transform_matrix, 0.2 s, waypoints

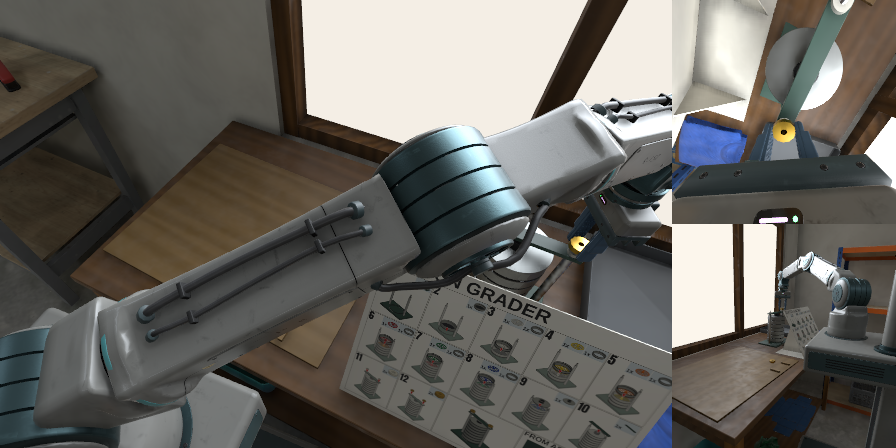R 541 -508 249, 0 0 -100, 94 35 0, 29. Base. Camera 59 -265 753, 59 21 -78, 35 -94 2
matrix: -0.350 0.937 0.002 0.541 0.937 0.350 0.000 -0.508 -0.001 0.002 -1.000 0.249; gripper: 0.029
base: 0.000 0.000 0.000

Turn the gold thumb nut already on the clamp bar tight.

matrix: -0.127 0.992 0.002 0.541 0.992 0.127 -0.001 -0.508 -0.001 0.002 -1.000 0.249; gripper: 0.024
